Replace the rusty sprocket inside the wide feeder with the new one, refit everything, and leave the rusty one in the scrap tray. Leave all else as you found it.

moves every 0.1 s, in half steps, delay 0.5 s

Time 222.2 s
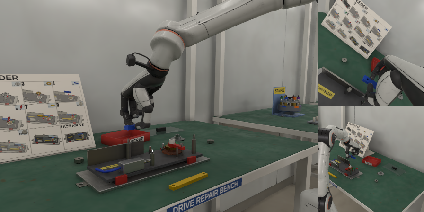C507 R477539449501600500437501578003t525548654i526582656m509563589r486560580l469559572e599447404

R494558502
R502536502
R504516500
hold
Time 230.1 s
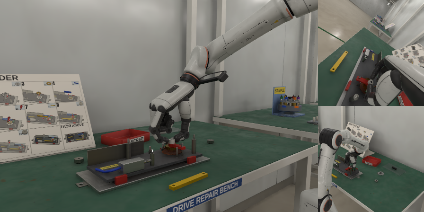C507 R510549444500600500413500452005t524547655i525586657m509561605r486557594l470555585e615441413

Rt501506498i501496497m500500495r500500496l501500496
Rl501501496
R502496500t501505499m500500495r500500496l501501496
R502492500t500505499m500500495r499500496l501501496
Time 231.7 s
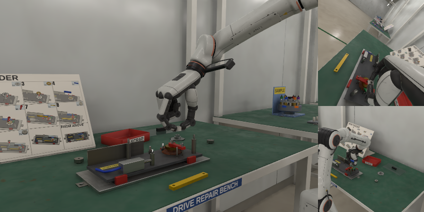C507 R519539448499600500412500452004t524546654i526581657m509562591r486558581l469558573e624438409

R567556530
R541572519
R518576507
R506562500
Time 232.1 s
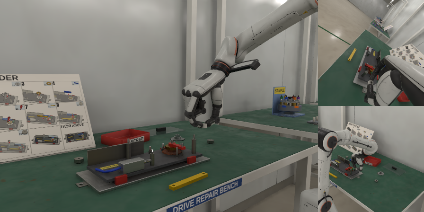C507 R538539457498600500412499452005t524546654i526581657m509564589r486560580l469559572e631436407

R502538500
R502516498
hold
hold
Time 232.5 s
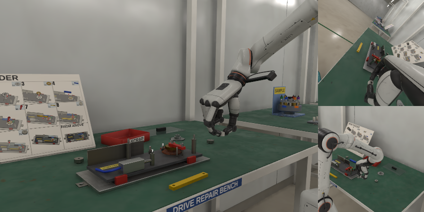C507 R553549463499600499412499452005t524546654i526581657m509564589r486561579l469559572e632437410

R502498500
R502500500
R502508500
R502518500
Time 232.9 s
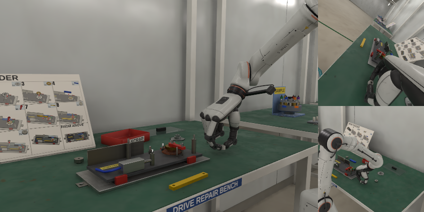C507 R554559463500600499413500451005t524546654i526581657m509564589r486561579l469559572e629438414

R502520500
R502514500
R502506500
Ri501497499
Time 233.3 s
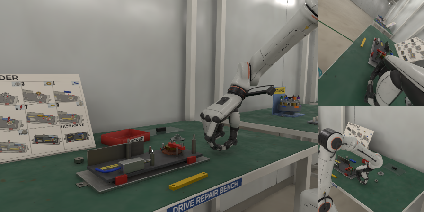C507 R554560464500600500413500451005t524546654i526581657m509564589r486561579l469559572e629438414

hold
hold
Rt500502499i500498500
Rt500499500i499500500
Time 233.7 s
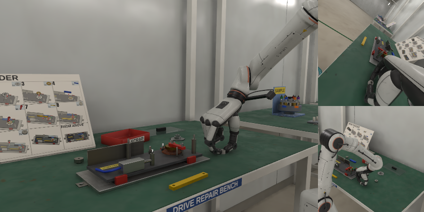C507 R554563464500600500413500452005t524546654i526581656m509564589r486561579l469559572e628439416

Ri499501500
Rt500499500i500502500
Rt500498500i499503500
Rt500497500i499503500
Rt500493501i498510501m500499506r500498505l501498505
Ri498511502m500499508l500498504
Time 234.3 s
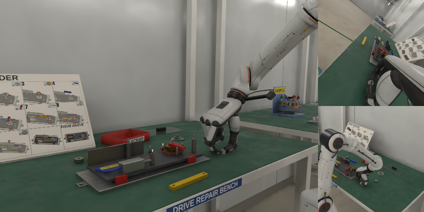C507 R554563464500600500413500452006t524545654i526581655m509564589r486561579l469559572e628439416

Rt500494501i498511502m500499508r500497510l501497508
Rt501496501i499508502m500500508l501499505
R502498500t501497501i499506502m500499508r500500505
R502486498t501502501i500502502m499499507r500499505l501499505
R502472498t500505500i500499501m499500503
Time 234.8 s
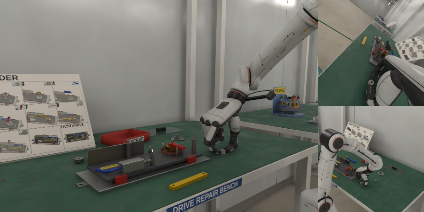C507 R554563464500600500413500452014t524541654i525589655m509563594r486559583l469558575e628439416

R502462500t500508498i501495498m500500497r500500499l501500500
R502456500t500507498i501495498m500500495r500500496l501501496
R500452500t500498500i500499500m500500501r500500501l500500501
R494444494t500498500i500499500m500500502r500500502l500500502
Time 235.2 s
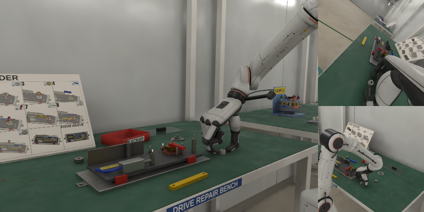C507 R554562464500600500413500451020t525537655i524596657m509562604r486558591l470556581e629438415

R482432487500496500500t500497501i500500501m500500504r500500504l500500504
R461436473500494500500i500498500r500500501l500500501
R437456460498492500500t500500501i500500501l500500501
R422478453498490500500
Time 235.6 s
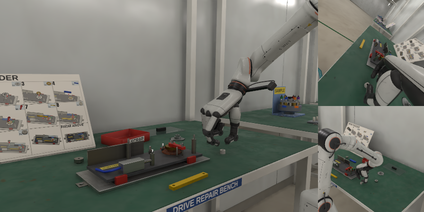C507 R554553464500600500413500452010t525545653i525591655m509561601r486557590l470556581e631437411

R414492447498490500500
R414498445500490502500
R414500447500488502500
R420500451498490504500
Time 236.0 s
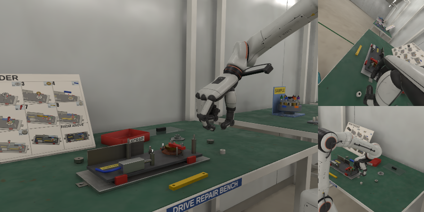C507 R545540458500600500414500448013t525542654i525591656m509561605r486557594l470555584e632436407

R428506454498492504500
R449514466500494504500
R473522483500496504500
R494518496
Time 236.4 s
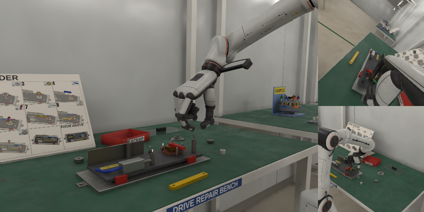C507 R526540447502600500419502441013t525542655i525591657m509561605r486557594l470556585e624438410

R502508500
hold
hold
R502510502
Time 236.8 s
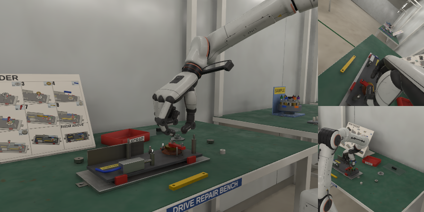C507 R514542440502600500422501437013t525542655i525591657m509561605r486557594l470556585e617440411

R500522502
R500532500
R502532500500502500500
R502526500
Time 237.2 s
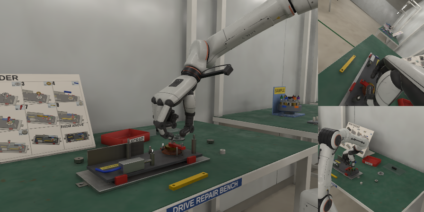C507 R513544440500600500422500437013t525542655i525591657m509561605r486557594l470556585e616441412

R502516500
hold
hold
R502498500
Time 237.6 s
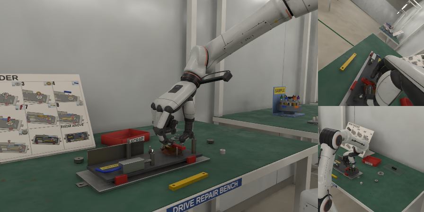C507 R513550440500600500422500437013t525542655i525591657m509561605r486557594l470556585e614442413

hold
Rt500503500i500497500
Rt500505500i500494500
hold
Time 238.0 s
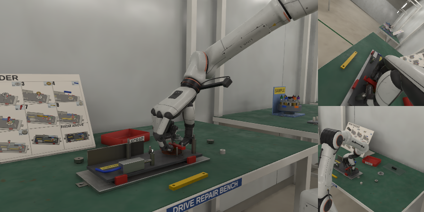C507 R513552440500600500422500438013t525542655i525591657m509561605r486557594l470556585e613442414

Rt500498500i501494500
Rt499498499i500498499
Rt500503498i501495497m500501498r500500498l501500498
Rt500509496i501492495m500500495r500500496l501500496
Rr500500496
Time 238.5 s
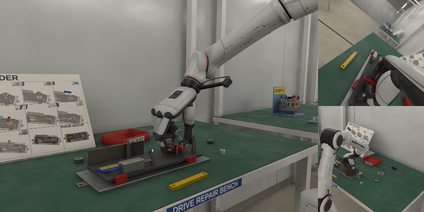C507 R513553440500600500422500438009t525545655i525588657m509561605r486557594l470556585e613442414

Rt500508497m500500495r500500496l501501496
R500496504t500506498i501493496m500500496r500500496l501501496
R500494504t500507498i501494497m500500496r500500496
R500492502i501494497m500500496r500501496l500501497
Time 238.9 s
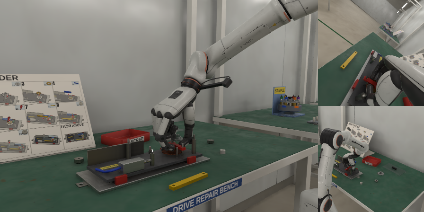C507 R513553440500600500422500437007t525545654i526584656m509562603r486557592l470556583e613442414

R500490502t501510497i502490497m500500496r500501496l500501497
R500484502m500500496r499501496l500501497
R500478502t501511496m500500496r499501497l500501497
R500472502t500511496i501489495m500501497r499501497
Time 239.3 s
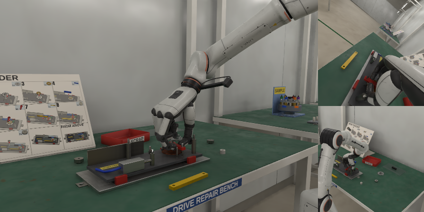C507 R513552439500600500422500437000t525550652i526581654m509562597r486557586l471557578e613442414

R500468502t500510497i501490496m500501497r500502498l500501498
R498462504t500508497i501491496m500502498
R494460508t501509496i502490495r500502499l500501499
R479468531t501506498i501494497m500501499r499502499
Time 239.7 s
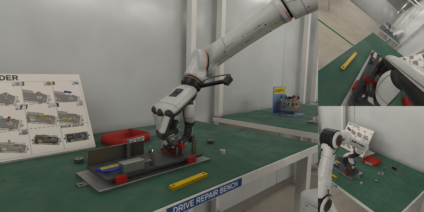C507 R513550440500600500422500437000t525551653i527580656m509562592r486558582l470558574e614442413

R462478557t501507497i501492496r499502499
R450488574t502508497
R446496576t502510496i502490495
R445502580t502511495i502489494
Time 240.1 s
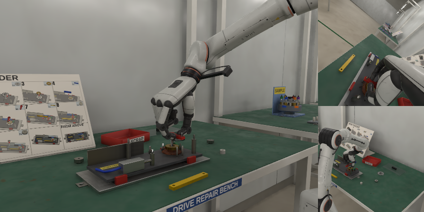C507 R512542441500600500422500438000t524551653i526580657m509564589r486559580l469559572e616441412

R448510576i502488494
R456528563
R466550549
R479564531
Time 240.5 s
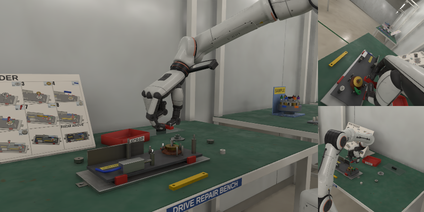C507 R504540453501600500422500437000t525550654i526580657m509564588r485561579l469560572e608445419

R492566512
R500550500502500504500
R502532498
R502512498
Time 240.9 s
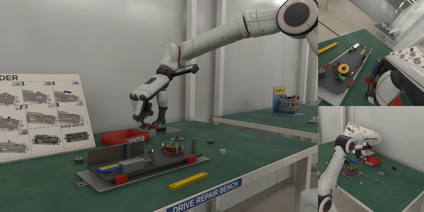C507 R492546470501600499422500437000t525551653i526580656m509564588r485561579l469560572e593461433

Rt502510496i502490495
Rt501506498i501494497
Rt501504499i501495498
hold
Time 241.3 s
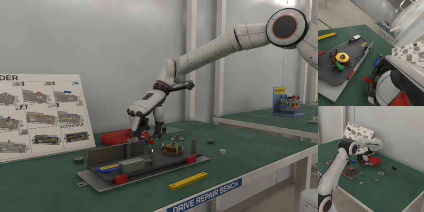C507 R490557472501600499422500437000t525551653i526580656m509564588r485561579l469560572e591464435

Rt501505498i501495497
R502496498
hold
hold
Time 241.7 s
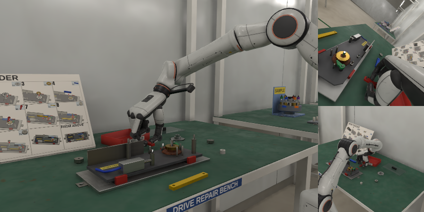C507 R490559472500600500422500437000t525550654i526580657m509564588r485561579l469560572e591464435

hold
R502504498
R502512498
R504518498
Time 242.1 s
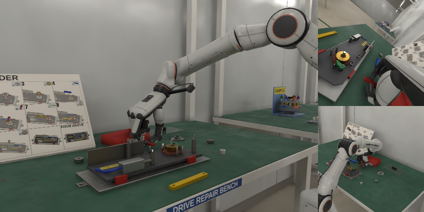C507 R490558472500600500422500437001t525550654i526580657m509564588r485561579l469560572e591464435

R504518500
R502514500
R502510498
hold
Rt501507497i501495498m500500501
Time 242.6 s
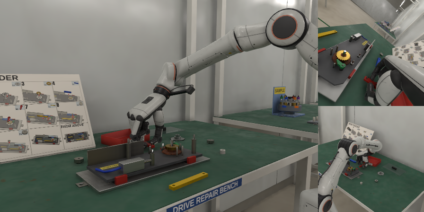C507 R490561472500600500422500437001t525550654i526580657m509564588r485561579l469560572e591465436

Rt501508497i501493498
Rt501510496i501492497
Rt501508497i501494498
Rt500503499i500498499
